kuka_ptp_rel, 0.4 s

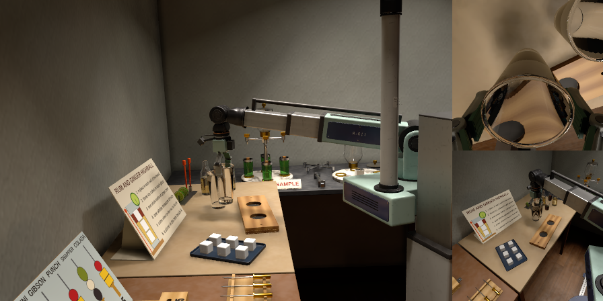R joints -55 98 97 145 0 -98 4, 448 570 181, 0 0 -100, 78 -63 0, 80. Torso joints 685. Base. Camera -1237 1023 614, 95 -26 -20, -28 -96 -6

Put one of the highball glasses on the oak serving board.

PTP_REL {A1 5.43, A2 0.50, A3 -27.2, A4 -28.4, A5 -0.03, A6 -0.51, A7 -5.43}
GRIP(69.0)
